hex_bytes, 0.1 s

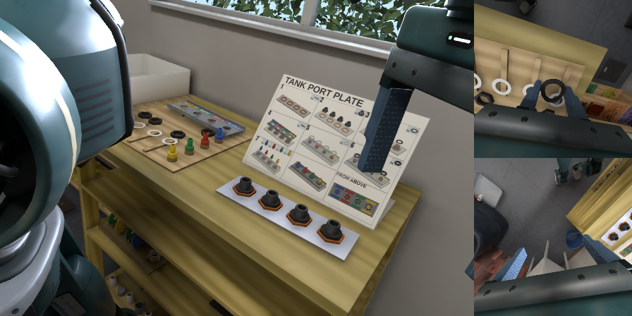R 148 116 193, 0 100 0, -21 0 98, 110. L -352 396 1026, -1 100 2, -80 -2 59, 45. Base. Camera 1341, 6 46 88, 99 -13 0

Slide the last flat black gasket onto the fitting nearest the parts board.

8008008008008008000007F86E87F5800800800975800800800
